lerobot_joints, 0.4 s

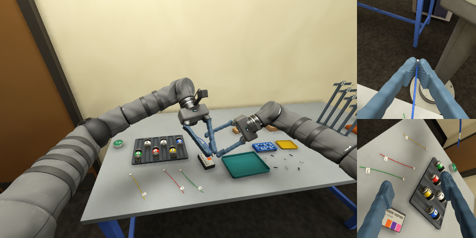R joints 83 24 -84 63 -67 91 9, 582 20 193, -33 78 -53, 24 62 75, 80. L joints 80 28 -68 80 -84 122 -123, 447 28 276, -65 -56 -51, -63 78 -5, 0. Camera 106 26 599, 81 25 -53, 30 -96 0
{"right_j1.pos": 83.5, "right_j2.pos": 23.5, "right_j3.pos": -84.2, "right_j4.pos": 62.8, "right_j5.pos": -67.2, "right_j6.pos": 91.4, "right_j7.pos": 9.3, "right_grip.pos": 64, "left_j1.pos": 80.1, "left_j2.pos": 28.2, "left_j3.pos": -67.6, "left_j4.pos": 80.2, "left_j5.pos": -83.8, "left_j6.pos": 122.1, "left_j7.pos": -122.5, "left_grip.pos": 0}

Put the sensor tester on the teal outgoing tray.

{"right_j1.pos": 89.8, "right_j2.pos": 16.5, "right_j3.pos": -92.4, "right_j4.pos": 57.0, "right_j5.pos": -77.2, "right_j6.pos": 96.9, "right_j7.pos": -0.9, "right_grip.pos": 64, "left_j1.pos": 79.4, "left_j2.pos": 29.7, "left_j3.pos": -66.0, "left_j4.pos": 84.0, "left_j5.pos": -82.7, "left_j6.pos": 120.7, "left_j7.pos": -119.3, "left_grip.pos": 0}
